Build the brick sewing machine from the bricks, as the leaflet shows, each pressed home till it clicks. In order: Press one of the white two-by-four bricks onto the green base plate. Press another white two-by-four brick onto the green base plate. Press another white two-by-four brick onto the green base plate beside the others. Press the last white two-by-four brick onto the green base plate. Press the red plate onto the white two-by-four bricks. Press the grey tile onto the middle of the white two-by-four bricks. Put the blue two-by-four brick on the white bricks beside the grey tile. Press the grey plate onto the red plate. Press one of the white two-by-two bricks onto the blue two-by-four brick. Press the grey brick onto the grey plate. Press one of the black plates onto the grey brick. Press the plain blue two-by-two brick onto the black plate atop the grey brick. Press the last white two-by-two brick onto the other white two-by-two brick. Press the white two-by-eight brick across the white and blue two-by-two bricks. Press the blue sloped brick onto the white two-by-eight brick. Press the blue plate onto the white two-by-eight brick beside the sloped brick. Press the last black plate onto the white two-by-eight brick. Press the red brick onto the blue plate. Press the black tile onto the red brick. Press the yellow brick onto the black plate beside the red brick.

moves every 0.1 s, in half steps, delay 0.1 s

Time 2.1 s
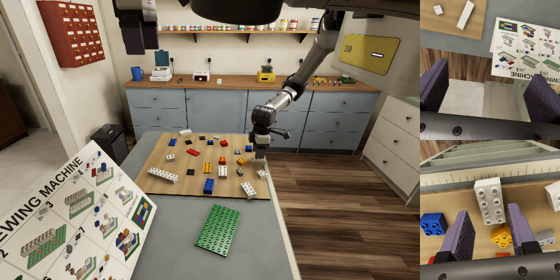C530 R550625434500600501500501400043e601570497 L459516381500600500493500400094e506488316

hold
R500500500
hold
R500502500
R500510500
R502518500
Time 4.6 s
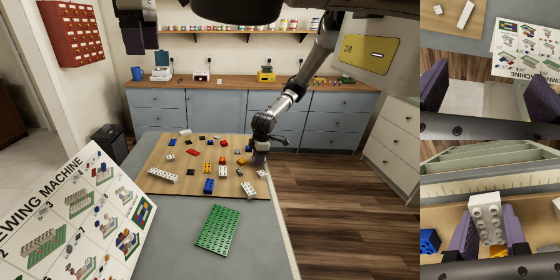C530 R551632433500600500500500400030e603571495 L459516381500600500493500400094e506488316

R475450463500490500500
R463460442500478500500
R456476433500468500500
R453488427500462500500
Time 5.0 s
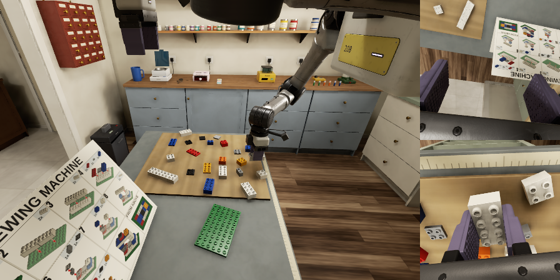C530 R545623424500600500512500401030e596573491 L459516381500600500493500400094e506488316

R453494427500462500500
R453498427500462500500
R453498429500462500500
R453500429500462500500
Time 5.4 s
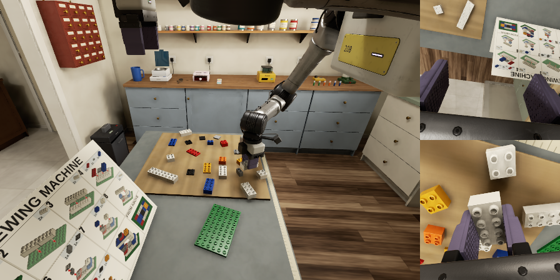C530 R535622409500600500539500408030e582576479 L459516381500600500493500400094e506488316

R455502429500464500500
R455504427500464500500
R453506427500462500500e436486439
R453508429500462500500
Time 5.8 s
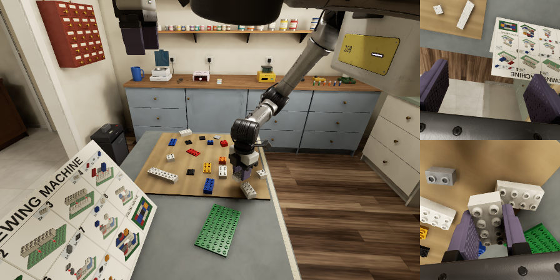C530 R526623394500600500563500422030e568576466 L459516381500600500493500400094e506488316

R453508429498462500500
R455510429498462500500
R455512429500464500500 L500500500
R455512431500464500500
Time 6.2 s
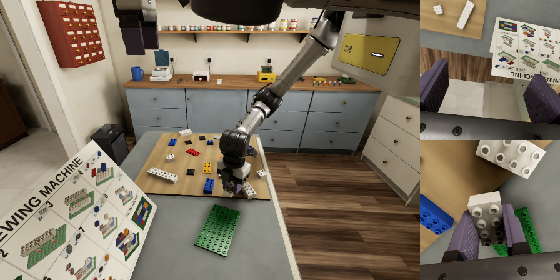C530 R516625379501600500582500443030e556572452 L459516381500600500493500400094e506488316

R458514433500466502500
R462518440498474502500
R467520448498484500500
R475520463500492500500
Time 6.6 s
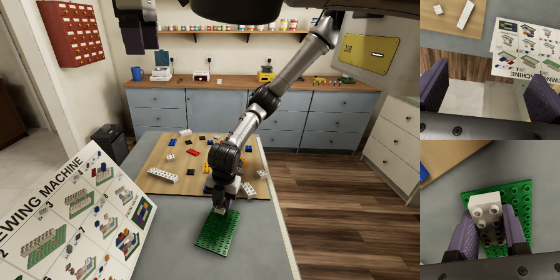C530 R507629365500600500592500462030e549567436 L459516381500600500493500400094e506488316

R485516478
R495512491
hold
R500500500
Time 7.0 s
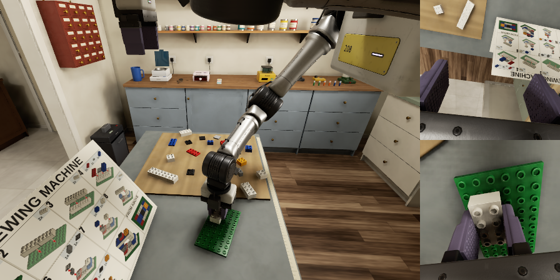C530 R504632361500600500593500464030e547565427 L459516381500600500493500400094e506488316

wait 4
R500508502
R500514504
R502514502500502500500
hold
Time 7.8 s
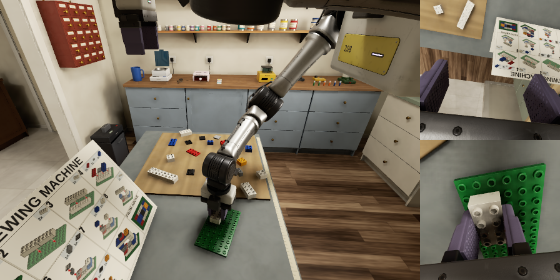C530 R504633361500600500593500463030e548565427 L459516381500600500493500400094e506488316

R500504498
R498504496
R502502498
R504502502
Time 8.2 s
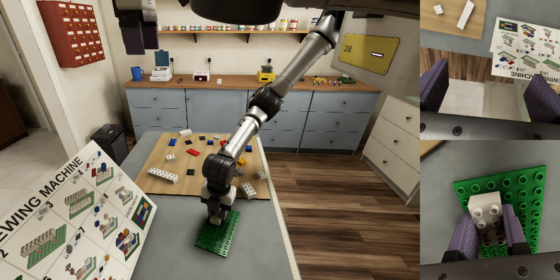C530 R504634361500600500593500463030e548565426 L459516381500600500493500400094e506488316

R503502506
R497502508
R496502502
R498500496
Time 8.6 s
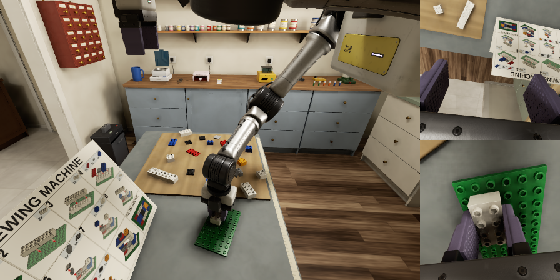C530 R505634361500600500593500463030e548565427 L459516381500600500493500400094e506488316

R502502496
R502506498
R502510502
R502514502
R502520502
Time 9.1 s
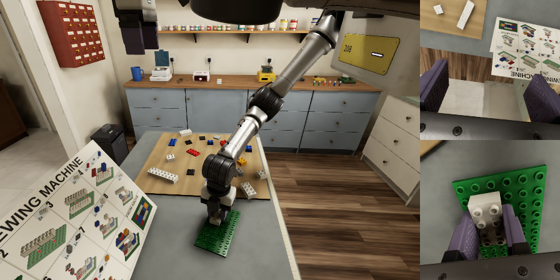C530 R504634361500600500593500463030e548565426 L459516381500600500493500400094e506487316

R502522502
R502522502
hold
hold
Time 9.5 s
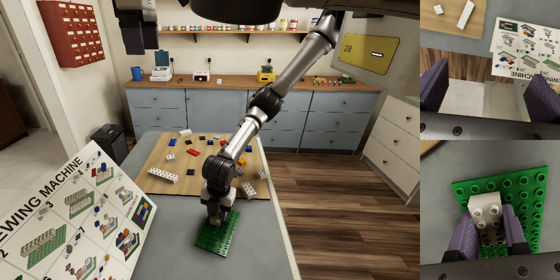C530 R504635361500600500593500463031e548565425 L459516381500600500493500400094e506488316

R502510502
R500502500500500500510
R500500500500500500509
hold
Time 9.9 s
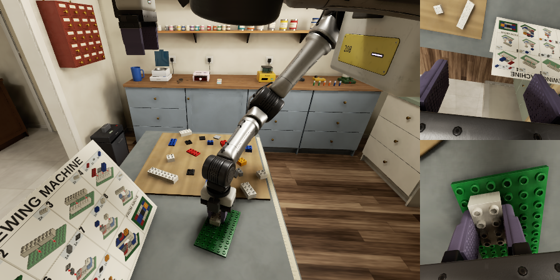C530 R504635361500600500593500463030e548565426 L459516381500600500493500400094e506488316

hold
hold
hold
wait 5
R500488500
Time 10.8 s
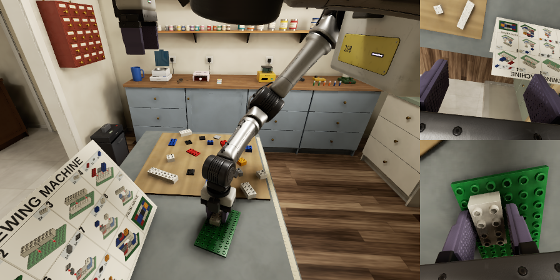C530 R504635361500600500593500463039e548565425 L459516381500600500493500400094e506488316

R500476500
R500466500
R500460500
R500464500
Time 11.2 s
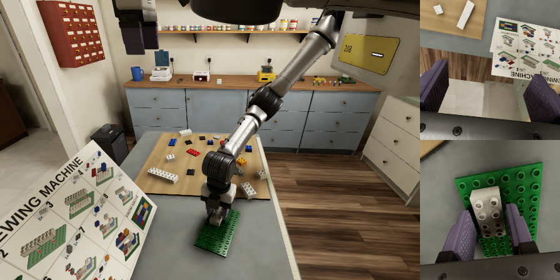C530 R504630361500600500593500463039e547565427 L459516381500600500493500400094e506488316

R500476500
R500488500
hold
hold
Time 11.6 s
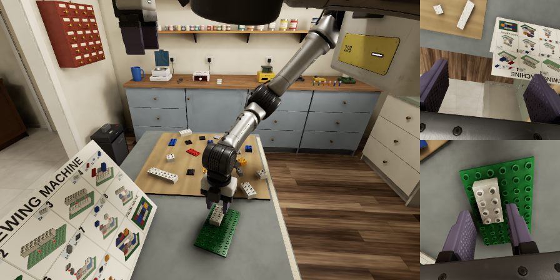C530 R504625361500600500593500463039e546564429 L459516381500600500493500400094e506488316

hold
B504500505
B513500518
B523500533
B526499538
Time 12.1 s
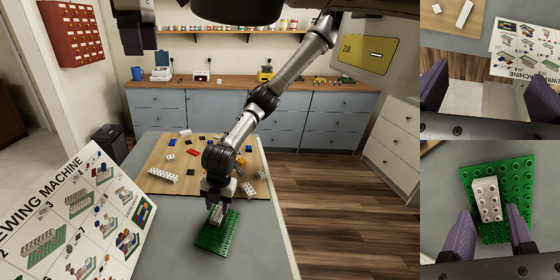C530 R504625359500600500594500465039e543564428 L458516378500600500495500400094e505488314

B520499529
hold
hold
hold
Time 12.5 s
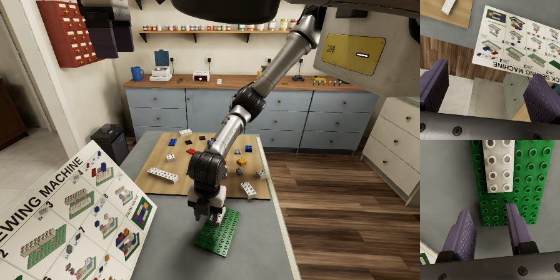C530 R496625350500600500596500472039e532564423 L449515365500600500504500400094e503488306

hold
hold
hold
hold
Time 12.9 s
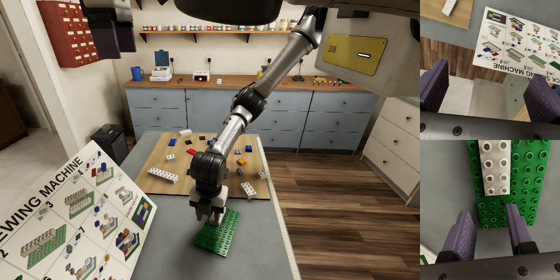C530 R497625351500600500596500472039e532564423 L450516366500600500503500400094e503488307

R507488507500498500500
R514474514500496500504
R530468533500486500500
R544466547500476500500
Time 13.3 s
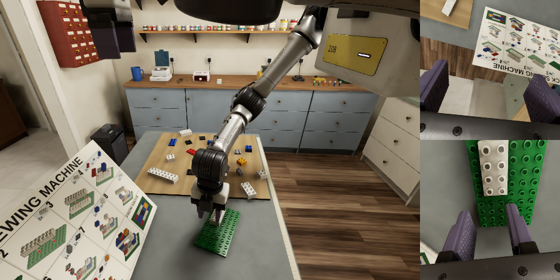C530 R499622352500600500596500474039e532565426 L450516366500600500503500400094e503488307

R560466561500468500500
R567466570500464500500
R571470574502462498500
R572474576502462498500
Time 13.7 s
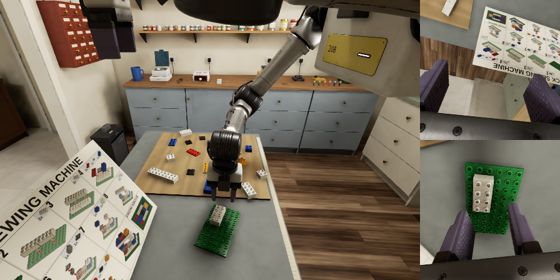C530 R510615364499600499600501494043e533567443 L450516366500600500503500400094e503488307

R571478574502462498500
R569484572502464498500
R562492563500470500500
R550500550500478500500
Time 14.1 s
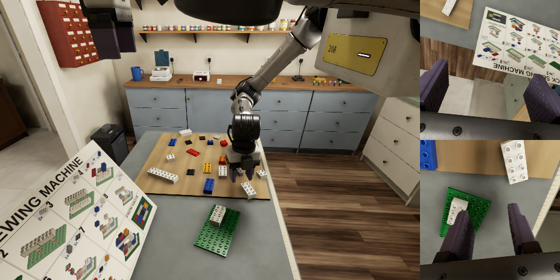C530 R525609379500600500598500521043e536567460 L450516366500600500503500400094e503488307

R534510534502488498500
R521514520
R509510509500498500500
hold
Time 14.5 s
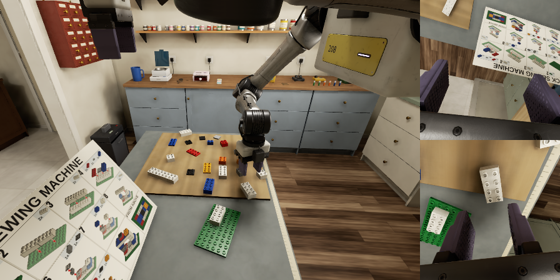C530 R532610387500600500595500531043e539567469 L450516366500600500503500400094e503488307

hold
hold
R500502500
R500510500e496508500 L500510500e500510500
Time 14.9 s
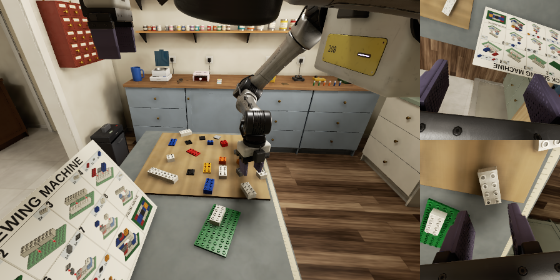C530 R533611388500600500595500532043e539567469 L450516366500600500503500400094e503488307

R500526500e496524500 L500526500e500526500
R500542500e500540500 L500544500e500542500
R502550500e502546500 L500550500e500548500
R500552500e502546500 L500552500e500550498
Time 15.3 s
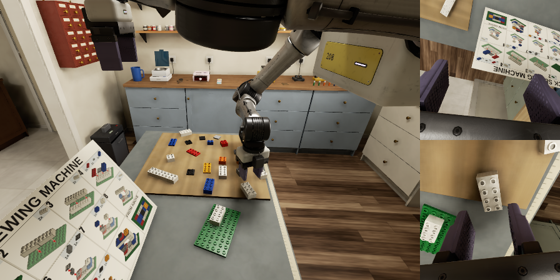C530 R533618388500600500595500532043e539571469 L450522366500600500503500400094e503492307

R500546500e500544500 L500546500e500546500
R500532500e498540500 L500532500e500536500
R500514500e496524500 L500514500
hold
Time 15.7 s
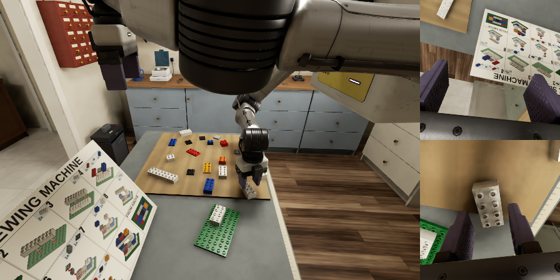C530 R533626388500600500595500532043e539581469 L450530366500600500503500400094e503502307

hold
hold
hold
R500510500
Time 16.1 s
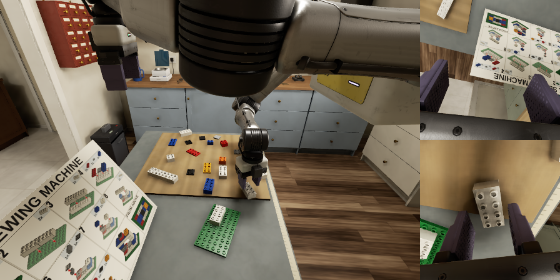C530 R533626388500600500595500532043e539582469 L450531366500600500503500400094e503503307

R500520500
R502528500500502498500
R502532500
R500528500
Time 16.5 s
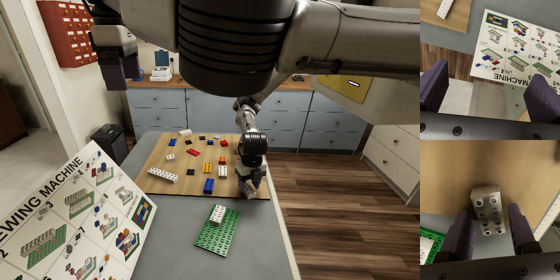C530 R533631388500600500595500531043e540582469 L450531366500600500503500400094e503503307

R500518502
R500508500
R500504500
hold
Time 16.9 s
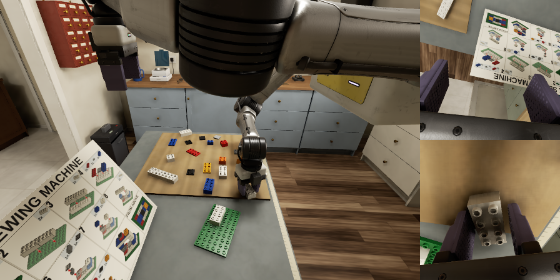C530 R533634388501600500595499531043e541583469 L450531366500600500503500400094e503503307

R500500500500500500460
R500500502500500500460
R500500502500500500460
R500500500
R500500500500500500464
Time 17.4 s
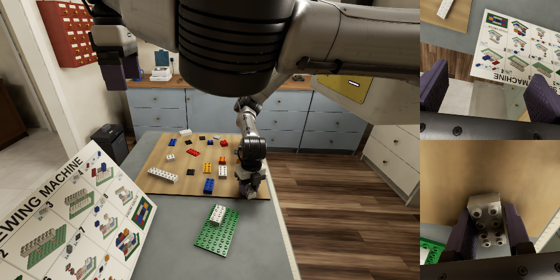C530 R533634388501600500595500531032e541583469 L450531366500600500503500400094e503503307

hold
R500500500
hold
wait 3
R496486497500502500500
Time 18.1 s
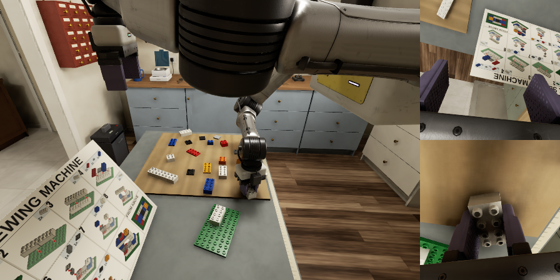C530 R533634388501600500595500531030e541583469 L450531366500600500503500400094e503503307

R491472489500506500500
R479464474500512500500
R467464458500520500500
R453466441500530500500
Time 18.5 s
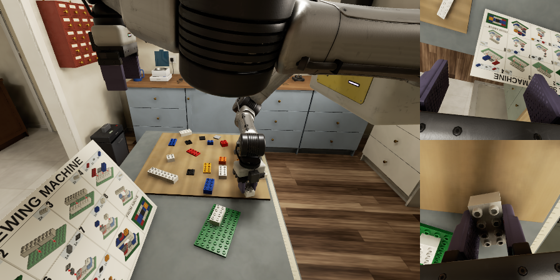C530 R531629386501600500596500527030e539583467 L450531366500600500503500400094e503503307

R445472432500536502500
R441480429500536502500
R441488429500536502500
R441492429500536500500
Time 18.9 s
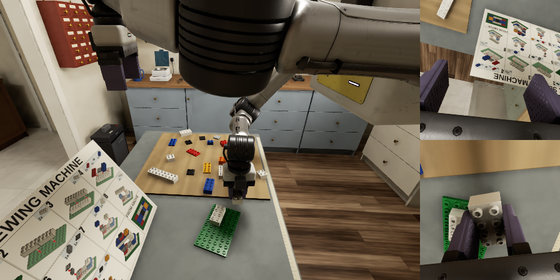C530 R518623370500600500600500500030e535583452 L450531366500600500503500400094e503503307

R441496427500536500500
R441502429500536502500
R444506434498532502500
R453512443498526502500
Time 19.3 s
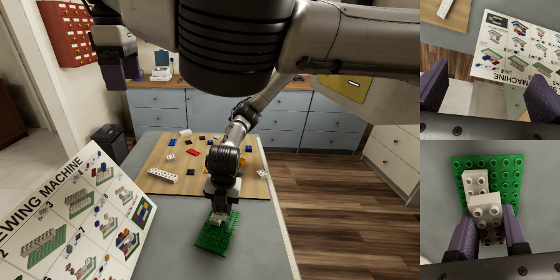C530 R506623355500600501596500473030e532581434 L450531366500600500503500400094e503503307

R460516452500518502500
R474518469500510502500
R484518482
R493514495
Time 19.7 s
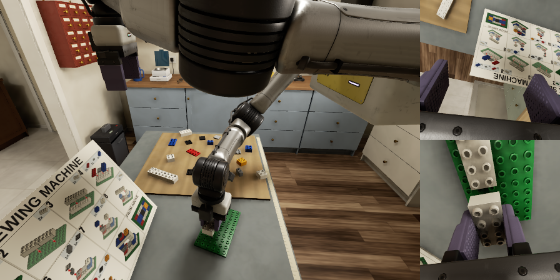C530 R499626346500600501593500462030e531578421 L450531366500600500503500400094e503503307

hold
hold
hold
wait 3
R500518500
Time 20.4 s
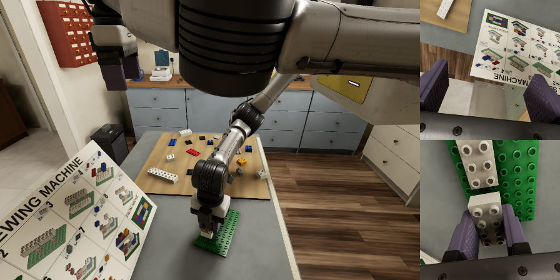C530 R498627346500600500593501463030e531578420 L450531366500600500503500400094e503503307

R500534500
R500532502
R500520502
R498512504
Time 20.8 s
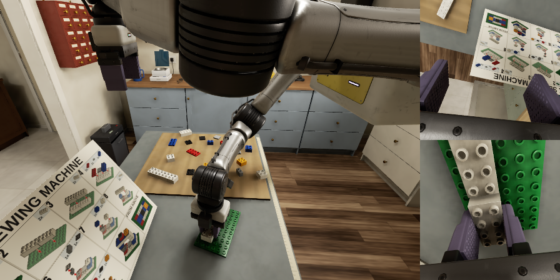C530 R498632346500600500593500463030e532579419 L450531366500600500503500400094e503503307

R500508502
R502504500
R504502498
R500502500
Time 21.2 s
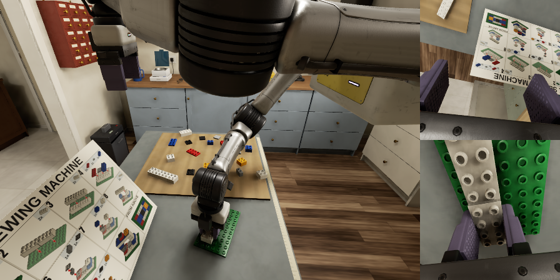C530 R498634346499600500593501463030e533579420 L450531366500600500503500400094e503503307

R496502502
R498502502
R502502502
R502504502
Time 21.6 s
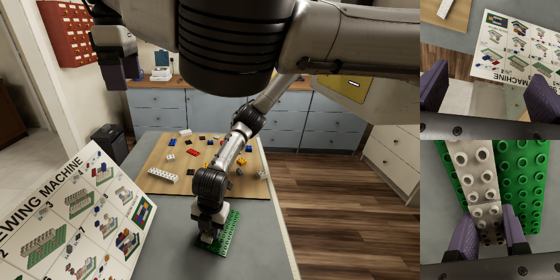C530 R498634346500600500593500463030e533579419 L450531366500600500503500400094e503503307

R500506500
R500510500
R500514500
R500520500
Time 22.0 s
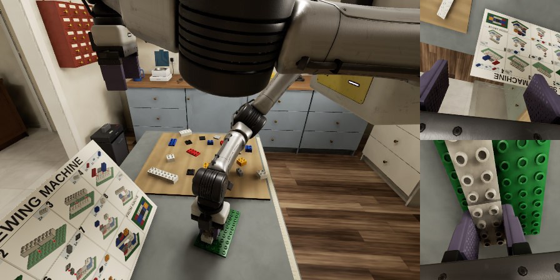C530 R498634346500600500593500463030e533579419 L450531366500600500503500400094e503503307

R500522500
R500520500
hold
R502518502
hold
R502516502
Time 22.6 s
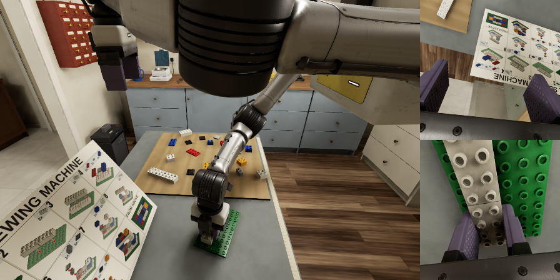C530 R498635346500600500593500463030e533579419 L450531366500600500503500400094e503503307

R500510500
R500502500500502500510
R500500500500502500509
hold
hold
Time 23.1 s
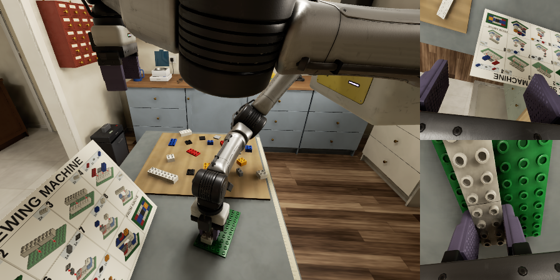C530 R498635346500600500593500462032e533579419 L450531366500600500503500400094e503503307

hold
hold
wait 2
R500484500
R500468504500500500536
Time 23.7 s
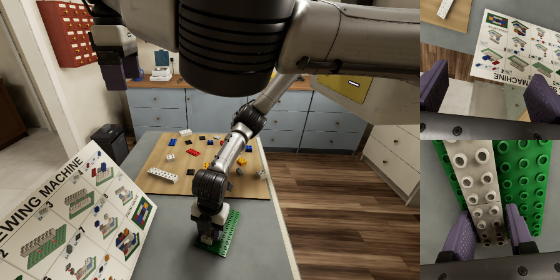C530 R498635346500600500592500462039e533579419 L450531366500600500503500400094e503503307

R503460522500506500500
R508460545500514500500
R513470559500524500500
R514482563500534498500
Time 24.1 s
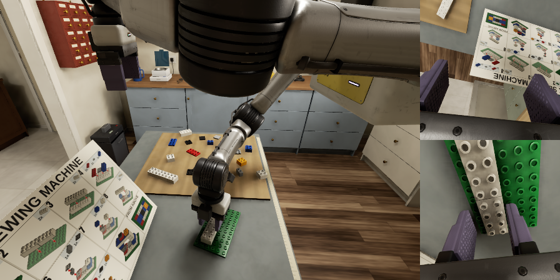C530 R499627350499600500591501458040e532580425 L450531366500600500503500400094e503503307

R516490563500538498500e517520558
R514492563500538500500
R512492565500538500500
R514494565500538500500
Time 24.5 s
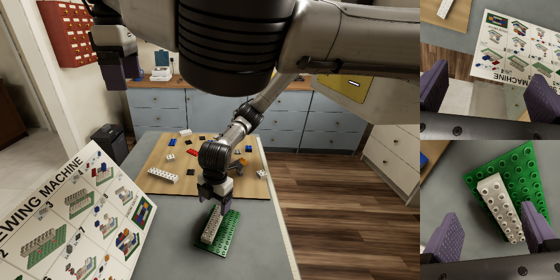C530 R502624364500600500577500436075e536584438 L450531366500600500503500400094e503503307

R514496565502538500500
R514496563502538500500
R514496563500536498500
R514498565500536500500
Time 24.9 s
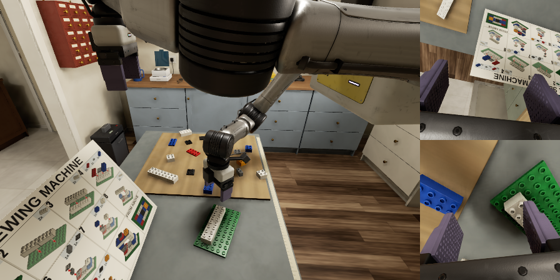C530 R505622377500600500556500417075e542589449 L450531366500600500503500400094e503503307

R514500565500538500500
R514500563500538500500
R514502563500538500500
R514502565502536500500
